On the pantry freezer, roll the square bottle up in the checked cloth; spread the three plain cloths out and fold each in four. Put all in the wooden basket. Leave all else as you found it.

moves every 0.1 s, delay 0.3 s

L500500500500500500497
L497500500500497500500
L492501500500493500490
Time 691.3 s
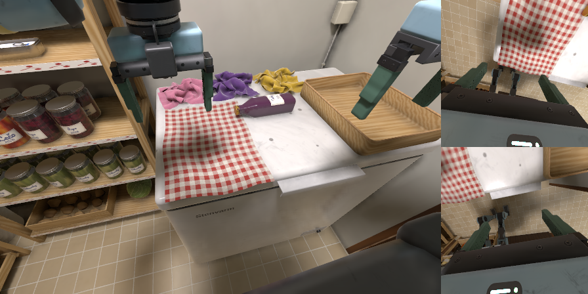C548 R568542307500600499596500527110e629494262 L480549315500600500596500527110e419507270

L486502500500489500500
L481502499500486500494
L479502499500483500500
L478502499500482500494
L478502499500483500500
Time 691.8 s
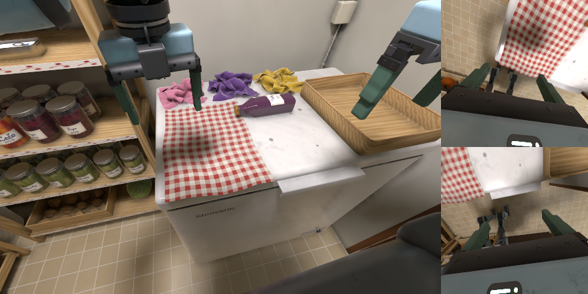C548 R568542307500600499596500527110e629494262 L476549315500600500592500539094e416507269

L478502500500483500493
L478502500500483500500
L479502499500483500494
L479503499500483500500e487496490
L478503499500483501494e487497490
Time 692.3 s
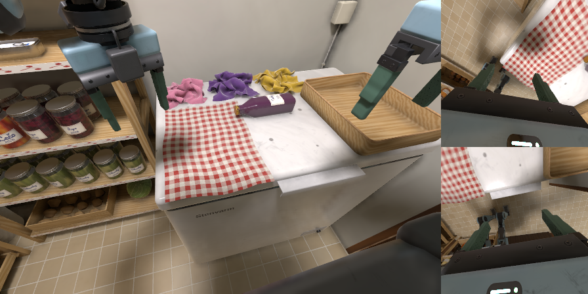C548 R568542307500600499596500527110e629495262 L464550314501600500574499567081e407508265

L478502499500483500500e487500491
L478502500500483500493
L478502500500483500500
L479502499500483500494
L479502499500483500500
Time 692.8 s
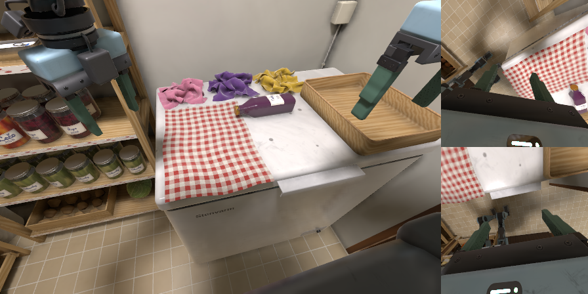C548 R568542307500600499596500527110e629494262 L452552314501600500548499588063e399507260

L479502499500483500494
L478503499500483500500
L478503499500482501494
L478502500500482501500e492498491
L479502500500483500494e492497490
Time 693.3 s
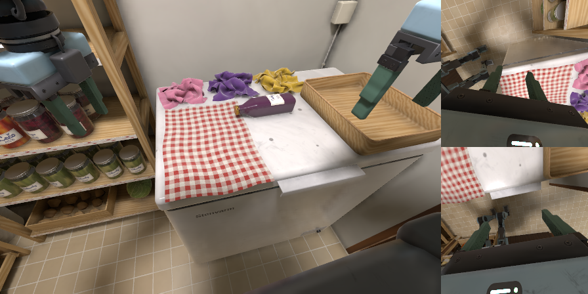C548 R568542307500600499596500527110e629494262 L441553313501600500520500598050e393508254

L480502499500484500500e492499491
L481502499500485500500
L485501500500488500500
L489501500500491500500
L494501500500495500500
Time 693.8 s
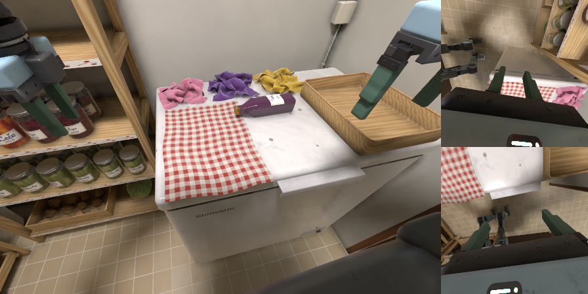C548 R568542307500600499596500527110e629495262 L428554313500600500484500599038e387508249

L497500500500498500497
L499500500500500500497
hold
hold
hold
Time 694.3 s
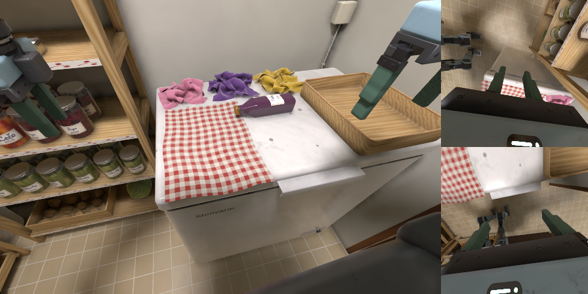C548 R568542307500600499596500527110e629494262 L424555313500600500473500596035e385509247

hold
R501500500
R502500501500500501500
R504500502501500502500
R506500503501500503500e506505495
R508500503501500504500e507506493
R510500504501500505500e509510493
R512501505501500506500e511514493
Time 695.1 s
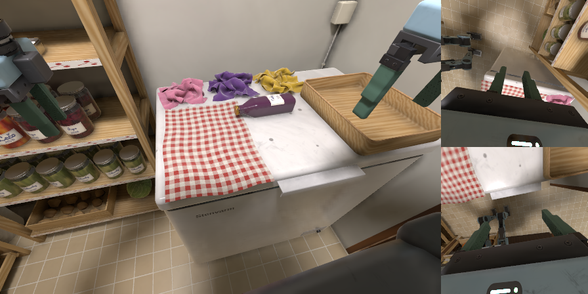C548 R569542308499600500596501527110e630496262 L424555313500600500473500596035e385509247

R513502506501500506500e512515492
R513503506502499507500e512517492
R512504507502499508500e513521493
R512506508502498509500e513524494
R511508508503497510500e513527495
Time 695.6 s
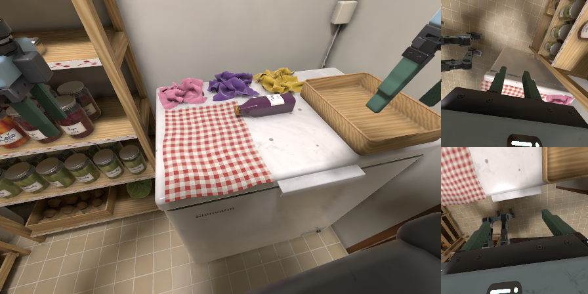C548 R574542310488599502596511527110e636502258 L424555313500600500473500596035e385509247

R509509509503496510500e512529497
R507510510503495510500e510531500
R504512511503494511500e508533502
R499513512503493511500e505534507
R494514513504491511500e503534509
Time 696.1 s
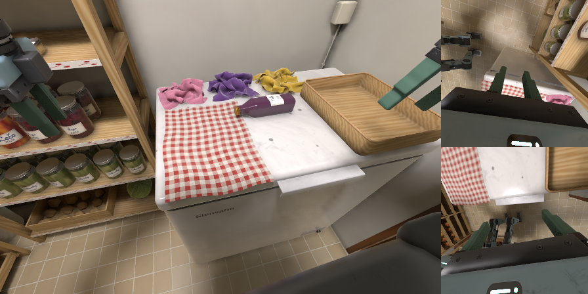C548 R580546315470595505591526533110e643516255 L424555313500600500473500596035e385509247

R489515513505489510500e500533514
R484514514505488510500e496533516
R478513515505487510500e493531521 Le500500500
R472512515506486509500e490528524
R466509515508484508500e486525528
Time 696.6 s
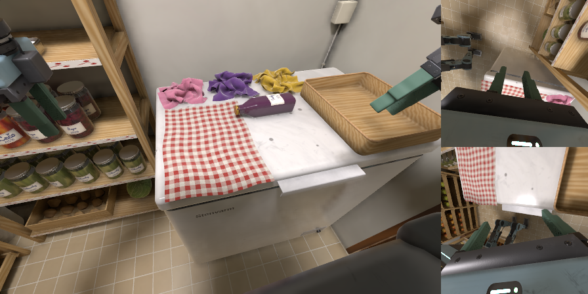C548 R578553321450587505577541549110e645535260 L424555313500600500473500596035e385509247

R462508513508483506500e482520531
R461506512507483504500e479515533
R459505511508482503500e477511533
R459504509508482501500e475505533
R459503507508482499500e472500533
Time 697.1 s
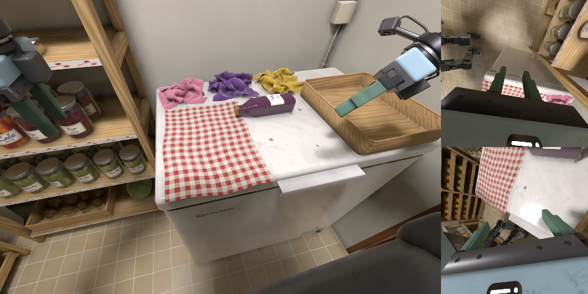C548 R561559329437577498552544573110e638549274 L424555313500600500473500596035e385509247

R461503507508482497500e471494532
R464504506507483495500e471490529
R468504505507484492500e469486528
R471502505508484491500e471482524
R475502505508485490500e470479522
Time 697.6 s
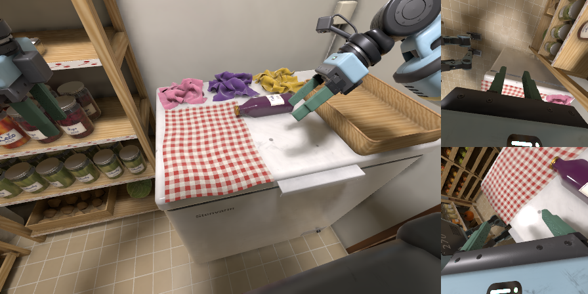C548 R539561334439578487522532592110e623551292 L424555313500600500473500596035e385509247

R479501505507486489500e472477518
R482500505507488488500e473476515
R486499505508489488500e475477512
R488497506508490488500e475476510
R491496506507491488500e478477508
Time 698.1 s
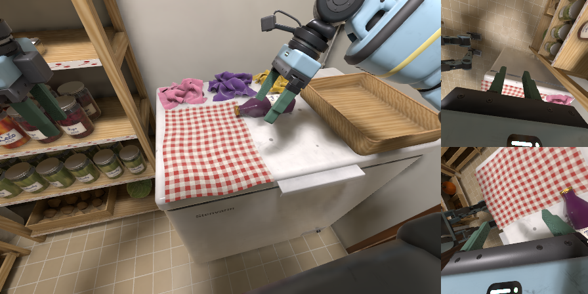C548 R524562336459590483497517598110e607541305 L424555313500600500473500596035e385509247

R493495506507492489500e479478505
R496495506506494490500e483481503
R497494505505495491500e486482501
R498494505505496492500e487482500
R498495504504496493500e488485500
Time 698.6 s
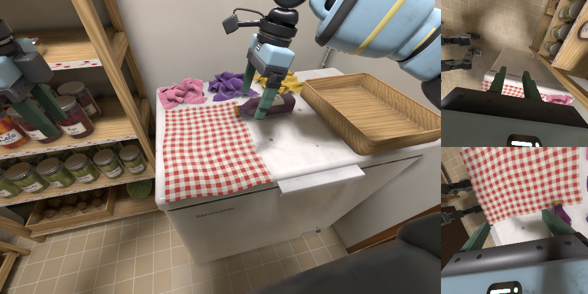C548 R518561340483598491481506598110e594528310 L424555313500600500473500596035e385509247

R499495504503497495500e491490500
R500497503503498496500e494494500
hold
R500499500
hold
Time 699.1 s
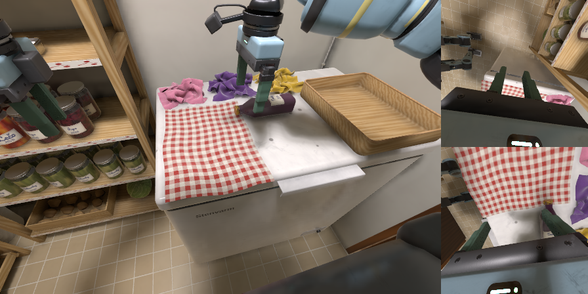C548 R517558342498600498474501597110e587520310 L424555313500600500473500596035e385509247

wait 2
B502498500
B505492500
B510485500
B515479500
B519474500
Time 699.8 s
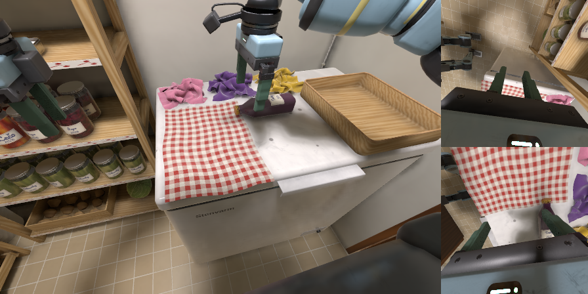C548 R517557342500600500473500596110e586519311 L424555313500600500473500596035e385509247

B521470500
B523468500
B523467500
B523467500
B522469501
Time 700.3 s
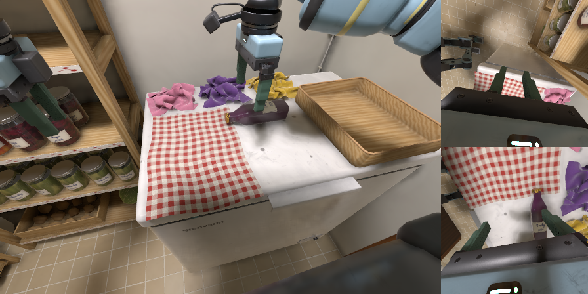C548 R517557342500600500473500596110e586519310 L424555313500600500473500596035e385509247

B520472501
B517476500
B513482500
B508489500
hold
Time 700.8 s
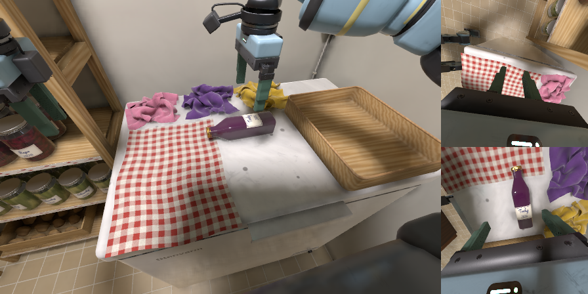C548 R517557342500600500473500596110e586519310 L424555313500600500473500596035e385509247

hold
hold
hold
hold
hold
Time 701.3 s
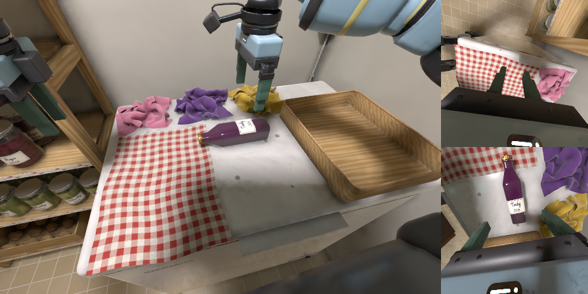C548 R517557342500600500473500596110e586519310 L424555313500600500473500596035e385509247

hold
R500506500500500500496
R500514502500500500489
R500522503500501500500
R499526503500501500492
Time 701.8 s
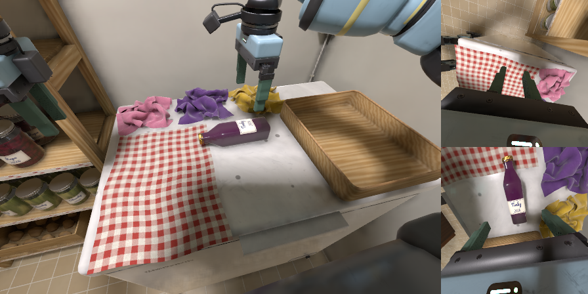C548 R517557342500600500473500596110e586519310 L424555313500600500473500596035e385509247

R499527502500501500500
R500527502500501500494
R500528502e503511501
R500528502e502509501
R500528500
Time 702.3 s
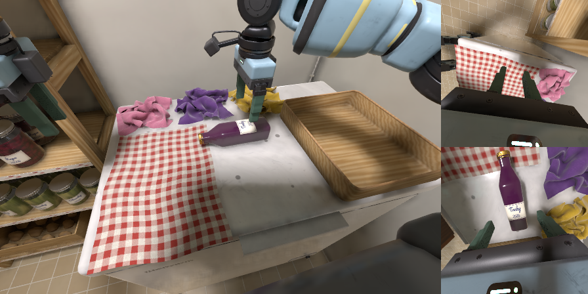C548 R517569344500600500474500597091e587525312 L424555313500600500473500596035e385509247

R500528500500501499496
R500525500
R500522500
R500517500
R500513500
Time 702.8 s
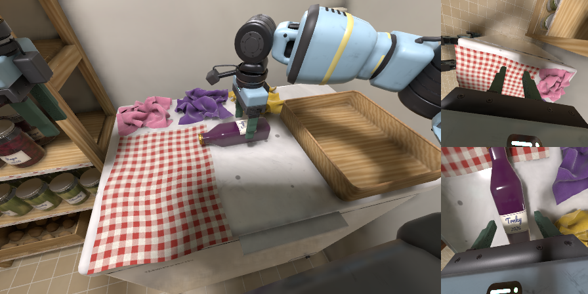C548 R517584344500600500475500597081e587532312 L424555313500600500473500596035e385509247

hold
R500502500
hold
hold
R500500500500500500460
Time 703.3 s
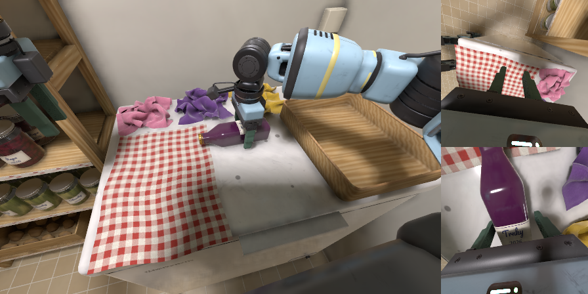C548 R517593344500600500476500597081e587536313 L424555313500600500473500596035e385509247

R500500500500500500460
R500500500500500500460
R500500500500500500460
R500500500500500500460
R500500500500500500490
R500500500500500500490
R500500500500500500490
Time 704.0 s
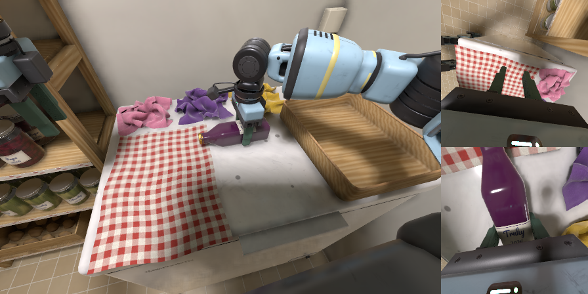C548 R516593344500600500475500597055e588536313 L424555313500600500473500596035e385509247

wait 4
R500493500
R498485499
R493477496
R488474492e492486501
R481482488e487489502
R476493485e484496503
R474498484500500501500e483497503
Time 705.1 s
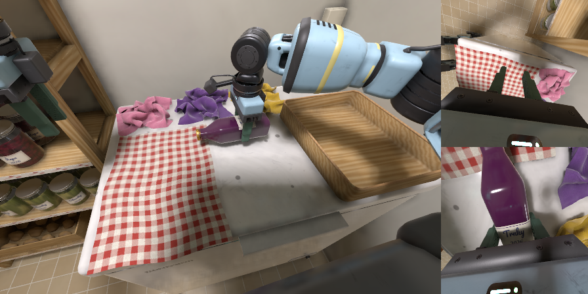C548 R515587343501600500476500597055e587534313 L424555313500600500473500596035e385509247

R475499484e482498503
R474498484e482497502
R474498483
R474498483
R475499484
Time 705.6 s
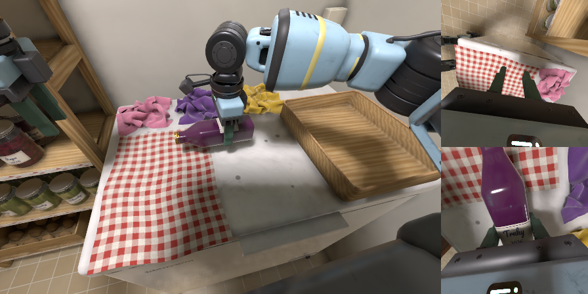C548 R503584336500600500476500597055e578531314 L424555313500600500473500596035e385509247

R475497485
R475498484500501501500
R475498484e478497499 Le501500500
R474498484e477495498
R474497484
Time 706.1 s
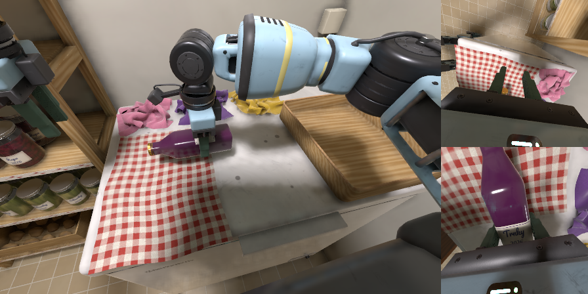C548 R488585326500600500476500597055e566531315 L424556313500600500473500596035e385509247

R475499484
R480505486
R484510490
R490511495
R496510498
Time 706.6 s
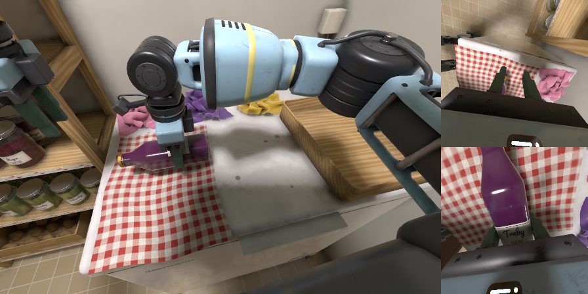C548 R474585317500600500476499597055e553530314 L424556313500600500473500596035e385509247

R499505499
hold
hold
hold
hold
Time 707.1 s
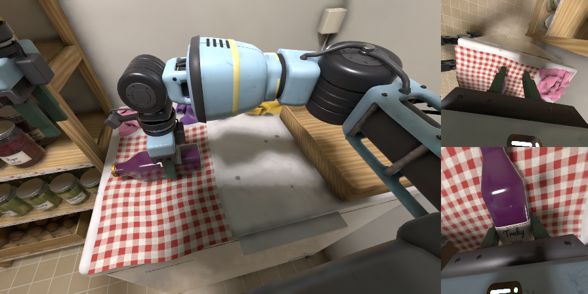C548 R471591315499600500476499597055e549534313 L424555313500600500473500596035e385509247

R501498500500501500500
R500499500
R500501500
R500502500
R500502500499500500500
R500503499
R500503499
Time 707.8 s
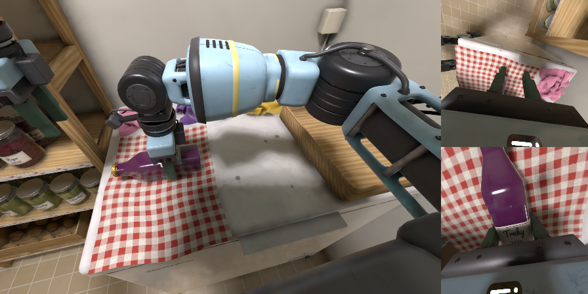C548 R471591315500600501477499597055e549534314 L424555313500600500473500596035e385509247

R500502500
R500501500
hold
R500500500500500500500
hold
